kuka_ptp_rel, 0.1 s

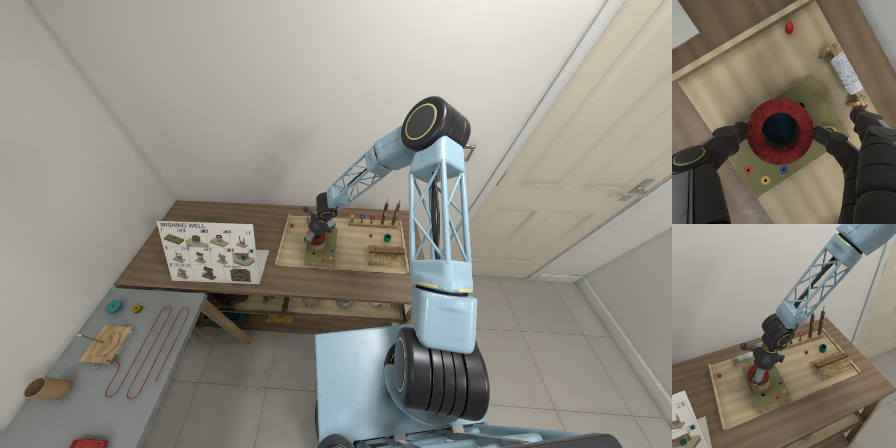R joints 15 56 39 113 90 -22 -45, 702 220 113, 26 19 -95, 71 -70 5, 84, tips 0 -59 176, 30 95 177, 0 48 178, -30 95 176. Torso joints 649. Camera 17 196 996, 64 -7 -76, -10 -99 0

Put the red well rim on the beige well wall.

PTP_REL {A1 -0.19, A2 -0.17, A3 -0.30, A4 0.15, A5 -0.60, A6 0.28, A7 0.91}
GRIP(69.0)
